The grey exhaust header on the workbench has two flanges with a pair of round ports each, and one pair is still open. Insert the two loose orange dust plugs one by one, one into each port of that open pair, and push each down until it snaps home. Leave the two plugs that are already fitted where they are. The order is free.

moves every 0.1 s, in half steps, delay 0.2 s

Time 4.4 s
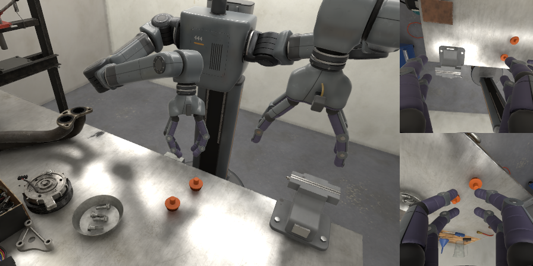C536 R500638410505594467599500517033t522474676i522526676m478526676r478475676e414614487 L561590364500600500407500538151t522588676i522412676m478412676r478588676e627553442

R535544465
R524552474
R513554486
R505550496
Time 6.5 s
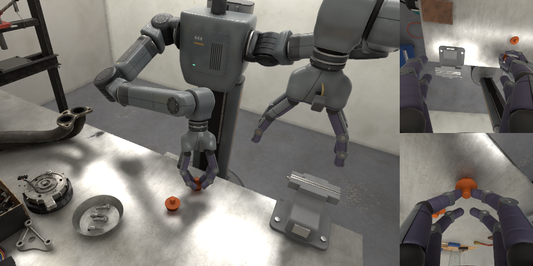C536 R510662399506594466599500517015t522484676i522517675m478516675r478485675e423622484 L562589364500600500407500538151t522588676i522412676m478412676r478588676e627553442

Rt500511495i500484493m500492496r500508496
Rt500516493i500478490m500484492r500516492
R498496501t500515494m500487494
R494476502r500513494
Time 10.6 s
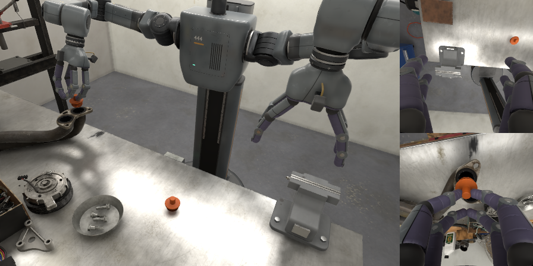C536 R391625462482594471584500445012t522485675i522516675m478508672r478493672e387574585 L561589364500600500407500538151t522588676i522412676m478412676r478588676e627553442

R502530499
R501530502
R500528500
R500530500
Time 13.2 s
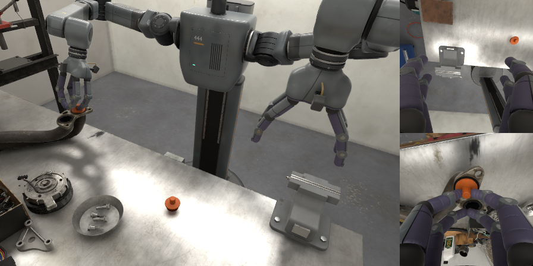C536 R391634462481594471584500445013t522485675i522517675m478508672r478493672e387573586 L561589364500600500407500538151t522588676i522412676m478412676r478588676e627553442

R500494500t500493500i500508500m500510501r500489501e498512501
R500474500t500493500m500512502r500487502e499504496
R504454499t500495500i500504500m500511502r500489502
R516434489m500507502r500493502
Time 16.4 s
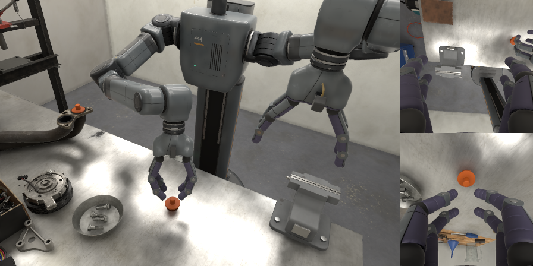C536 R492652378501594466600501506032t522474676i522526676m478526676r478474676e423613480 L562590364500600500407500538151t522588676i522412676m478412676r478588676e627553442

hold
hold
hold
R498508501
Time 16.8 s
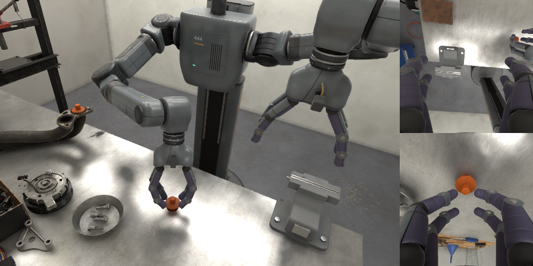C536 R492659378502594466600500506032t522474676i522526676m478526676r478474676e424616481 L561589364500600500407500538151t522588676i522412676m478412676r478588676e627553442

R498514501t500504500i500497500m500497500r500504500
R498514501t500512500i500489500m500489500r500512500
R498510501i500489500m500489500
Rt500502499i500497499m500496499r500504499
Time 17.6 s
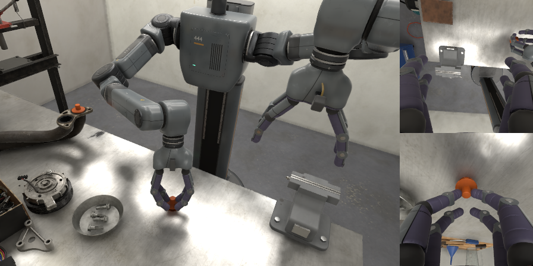C536 R491662378502594466600500506016t522483675i522518675m478516675r478484675e423617481 L561589364500600500407500538151t522588676i522412676m478412676r478588676e627553442

Rt500515494i500479491m500488495r500512494
hold
Rt500514494
R500496500
R497478503
R492458507
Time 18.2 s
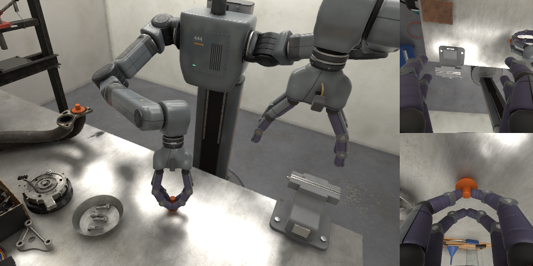C536 R491662378502594466600500506012t522485675i522516675m478508672r478493672e423617481 L561589364500600500407500538151t522588676i522412676m478412676r478588676e627553442

R474440518
R457434529
R439438539500502500500
R426448547500506500500
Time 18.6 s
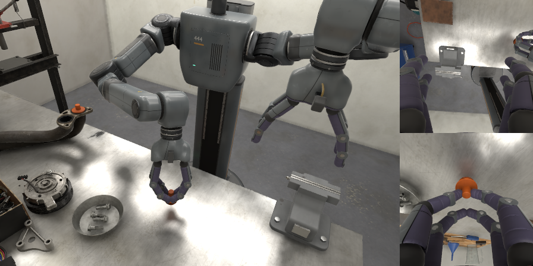C536 R489654379502594466600500506012t522485675i522516675m478508672r478493672e421614482 L562590364500600500407500538151t522588676i522412676m478412676r478588676e627553442

R421460550502510499500
R420466553502512499500
R418470553502514501500
R416472554502516501500
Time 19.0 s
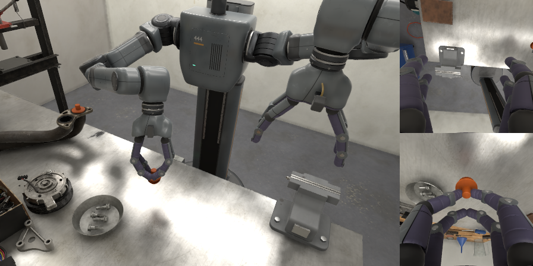C536 R474642389501594465600500502012t522485675i522516675m478508672r478493672e408611490 L561589364500600500407500538151t522588676i522412676m478412676r478588676e627553442

R416472554502518499500
R416474554502522499500
R416474554501522502500
R416474556502522501500
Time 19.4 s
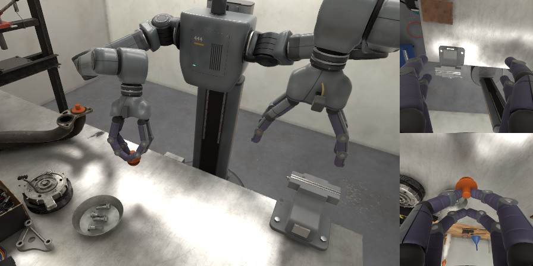C536 R456635401497594465600499490012t522485675i522516675m478508672r478493672e397609503 L561589364500600500407500538151t522588676i522412676m478412676r478588676e627553442

R416472554502522499500
R416472554502522499500
R416472554502522499500
R416472554502522499500
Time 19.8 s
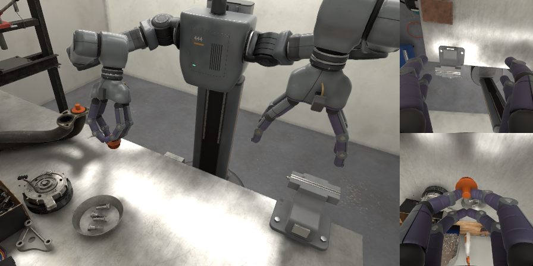C536 R437629413491594466596500474012t522485675i522516675m478508672r478493672e388606517 L561589364500600500407500538151t522588676i522412676m478412676r478588676e627553442

R416472554501520502500
R418474553501518502500
R418474553502516499500
R418476555502512499500
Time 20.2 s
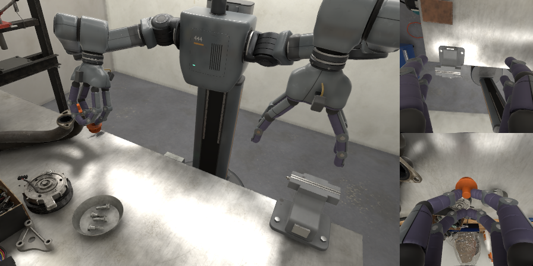C536 R421624423487594468592499460012t522485675i522516675m478508672r478493672e382602533 L561589364500600500407500538151t522588676i522412676m478412676r478588676e627553442

R416482556501508502500
R418488553501506502500
R429500548502504499500
R440510538
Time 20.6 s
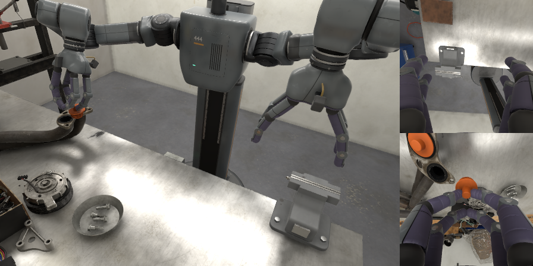C536 R400618437483594470587500450012t522485675i522516675m478508672r478493672e380596550 L561590364500600500407500538151t522588676i522412676m478412676r478588676e627553442

R458520527
R475522516500502500500
R490514507
hold
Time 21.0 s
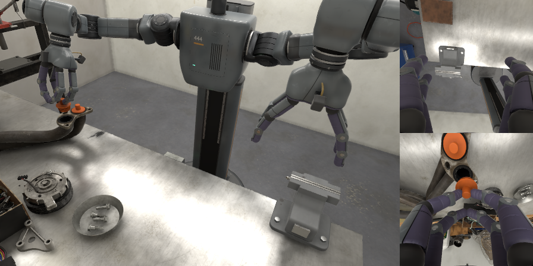C536 R387620446483594471586500449012t522485675i522516675m478508672r478493672e380590564 L561589364500600500407500538151t522588676i522412676m478412676r478588676e627553442

hold
hold
R501512502493500504500
R501524504487500506500
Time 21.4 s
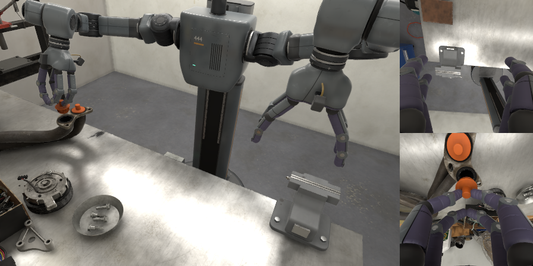C536 R385621447483594471585500448012t522485675i522516675m478508672r478493672e380589566 L561589364500600500407500538151t522588676i522412676m478412676r478588676e627553442

R502528506485500505500
R504526505485500505500
R503528503
R501532502
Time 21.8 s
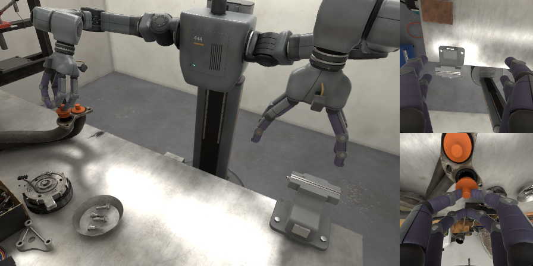C536 R385626447479590462585498448012t522485675i522516675m478508672r478493672e382585574 L561589364500600500407500538151t522588676i522412676m478412676r478588676e627553442

R500534500
R500530500
R499532498
R497532497
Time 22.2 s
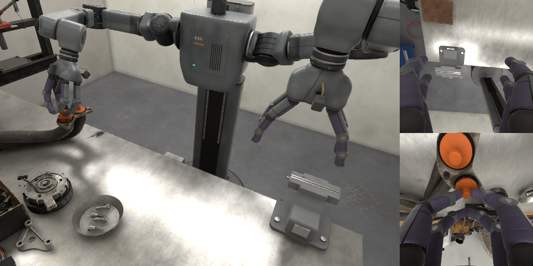C536 R386632447478589460585498448012t522485675i522516675m478508672r478493672e383582578 L562589364500600500407500538151t522588676i522412676m478412676r478588676e627553442

R497536497
R496540495
R496544495
R496546495
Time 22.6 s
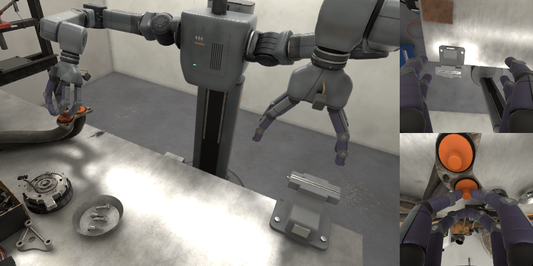C536 R386633447478589460585498448011t521486674i522516674m478508672r478493672e383582578 L562589365500600500407500538151t522588676i522412676m478412676r478588676e627553442

hold
hold
hold
R498528499
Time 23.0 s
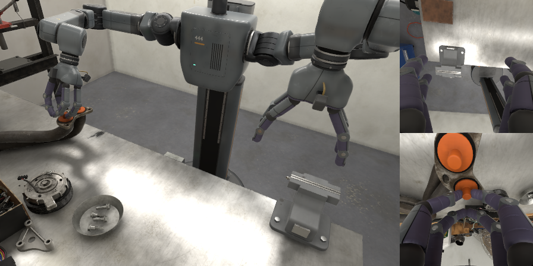C536 R386634447478589460585498448011t521486674i522516674m478508672r478493672e383583577 L562589365500600500407500537151t522588676i522412676m478412676r478588676e627553442

R500518500
R500508500
R500498500
R501496502
R501494502
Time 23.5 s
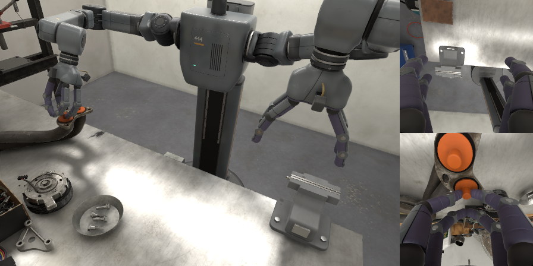C536 R386634447479590461585498448012t521486674i522516674m478508672r478493672e383583577 L562590364500600500407500538151t522588676i522412676m478412676r478588676e627553442

hold
hold
R500498500t500511496i500483494m500491496r500509496
R500502500t500504499i500494498m500497499r500503499
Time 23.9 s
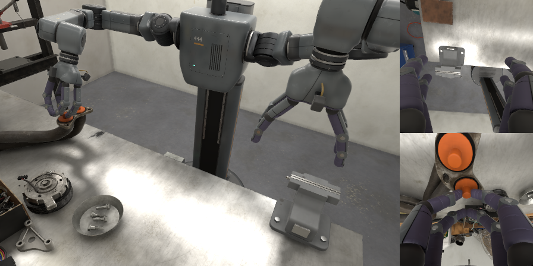C536 R386634447479589461585498448012t522485675i522517675m478508672r478493672e383583578 L561589364500600500407500538151t522588676i522412676m478412676r478588676e627553442

Rt500499500i500501500m500501500r500499500
R500500500t500498500i500502500m500502500r500498500
R500498500t500497500i500503500m500503500r500497500
R500494500t500496500i500504500m500504500r500496500
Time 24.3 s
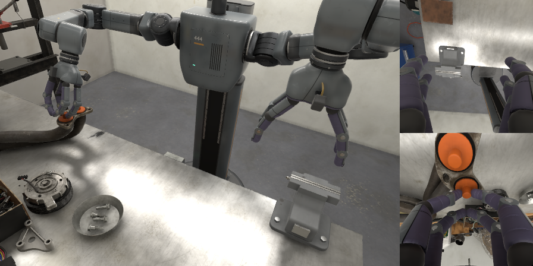C536 R386634447478589460585498448015t522484675i522518675m478509672r478492672e383582578 L561589364500600500407500538151t522588676i522412676m478412676r478588676e627553442

R500480500t500488500i500512500m500516502r500483502
R500464500t500487500i500512500m500519503r500480503
R500444500t500490501m500517503r500483503
R500430500
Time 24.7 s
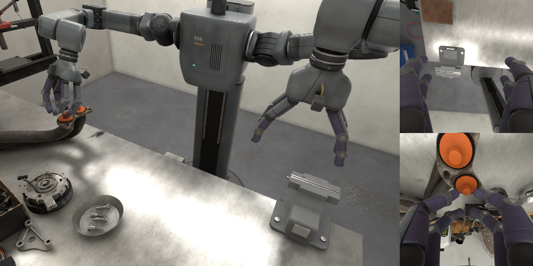C536 R386630447478589460585498448033t522475675i522526675m478519673r478481674e383582577 L561589364500600500407500538151t522588676i522412676m478412676r478588676e627553442

R500430500m500505501r500495501
R500442500
R500456500500500500500
R500470500t500499500
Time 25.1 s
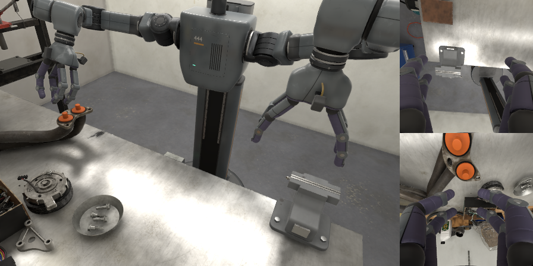C536 R386616447478589460585497448045t522468676i522532675m478532676r478468676e382584575 L561589364500600500407500538151t522588676i522412676m478412676r478588676e627553442

R500486500
R500496500
hold
hold
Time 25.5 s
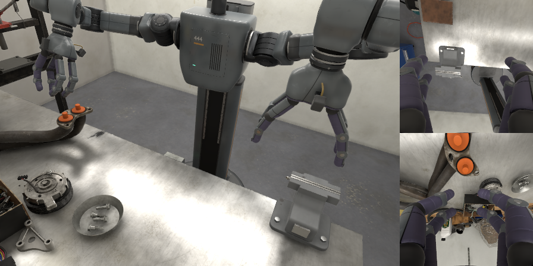C536 R386611447479589460586497448046t522467676i522532675m478532676r478467676e382585572 L561589364500600500407500538151t522588676i522412676m478412676r478588676e627553442

hold
hold
hold
hold
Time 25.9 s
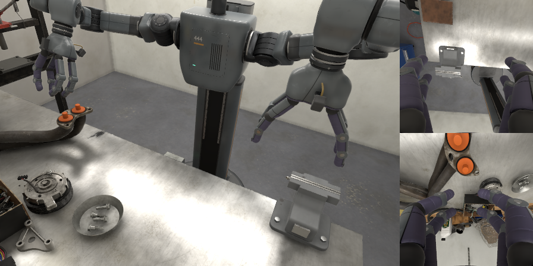C536 R386611447479589460585497448046t522467676i522532675m478532676r478467676e382585572 L561589364500600500407500538151t522588676i522412676m478412676r478588676e627553442

hold
hold
hold
hold
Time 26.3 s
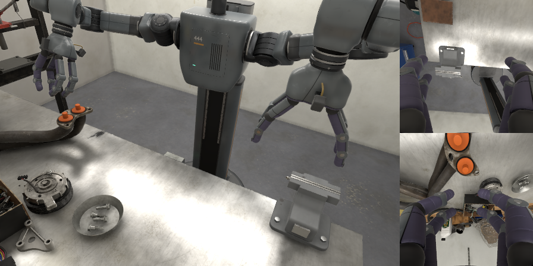C536 R386611447479589460585497448046t522467676i522532675m478532676r478467676e382585572 L561589364500600500407500538151t522588676i522412676m478412676r478588676e627553442

done
